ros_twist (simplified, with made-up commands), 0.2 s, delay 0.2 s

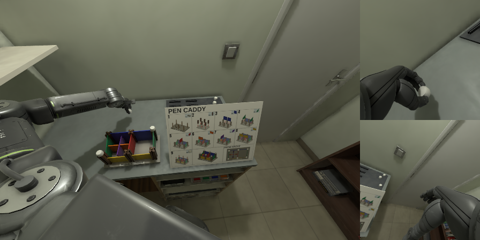R 525 -265 486, 0 0 -100, 100 0 0, 81, tips 13 -11 103, 18 89 104, 3 90 105, -10 90 102, -24 88 86. L 484 518 91, 1 0 -100, -81 -59 -1, 17, tips 12 -24 104, 20 -55 105, 5 -53 105, -9 -34 52, -17 -33 47. Base. Head 23 49. Camera 125 32 599, 61 26 -75, 39 -92 0

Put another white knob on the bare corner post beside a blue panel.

right_twist: {linear: {x: 0.002, y: 0.000, z: -0.001}, angular: {x: 0.00, y: 0.00, z: 0.00}}
right_gripper: {position: 0.081}
right_thumb: {thumb_x: 0.000, thumb_y: 0.000, thumb_z: 0.000}
right_index: {index_x: 0.000, index_y: 0.000, index_z: 0.000}
right_middle: {middle_x: 0.000, middle_y: 0.000, middle_z: 0.000}
right_ring: {ring_x: 0.000, ring_y: 0.000, ring_z: 0.000}
right_little: {little_x: 0.000, little_y: 0.000, little_z: 0.000}
left_twist: {linear: {x: -0.227, y: -0.031, z: 0.092}, angular: {x: 0.00, y: 0.00, z: 0.00}}
left_gripper: {position: 0.002}
left_thumb: {thumb_x: 0.000, thumb_y: 0.000, thumb_z: 0.000}
left_index: {index_x: 0.000, index_y: 0.000, index_z: 0.000}
left_middle: {middle_x: 0.000, middle_y: 0.000, middle_z: 0.000}
left_ring: {ring_x: 0.001, ring_y: 0.001, ring_z: -0.008}
left_little: {little_x: 0.000, little_y: 0.000, little_z: -0.005}
cmd_vel: {linear: {x: 0.000, y: 0.000}, angular: {z: 0.00}}
head: {pan: 0.00, tilt: 0.00}
